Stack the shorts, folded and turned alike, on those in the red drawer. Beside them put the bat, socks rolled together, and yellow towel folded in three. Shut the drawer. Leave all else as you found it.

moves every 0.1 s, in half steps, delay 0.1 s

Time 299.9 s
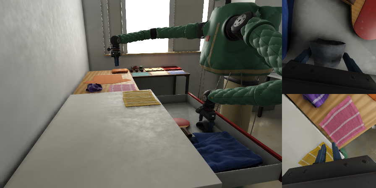C519 R445561634500600500533499594020e536490721 L604643501498599511478489597096e642538386

L502474500
L500464500
L496454499
L492446499498500500497
L481452491494504499500e480480495
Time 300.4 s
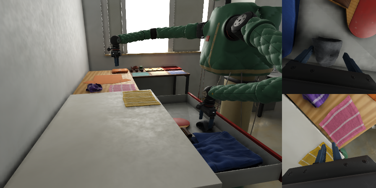C519 R445560634500600500533499594020e536490721 L603636501498599511478489597096e643535385

L466464481490508499495e468484497
L457474476488508498500
L453478473488508498496
L453476475490506499500
L454474479494504499497
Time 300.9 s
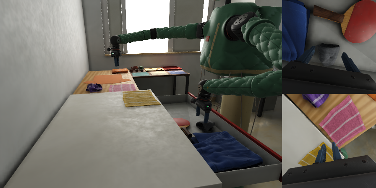C519 R445561634501600500533499594020e536490721 L594626496500600503483497599087e638531384

L454474481
L454472481500500500496
L454472483
L454472483500500500497
L454470483
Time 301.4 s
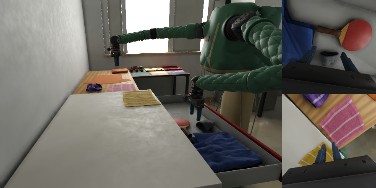C519 R445560634500600500533499594020e536490721 L581620491501600500485500599080e635527383

L454470485500500502496
L453468487
L455470487e473488502
L459472488
L465476491500500500497
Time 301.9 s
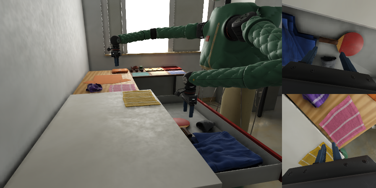C519 R445561634500600500533499594020e536490721 L569612487500600500485500599073e631523383

L475482494
L480486495
L490492497
hold
hold
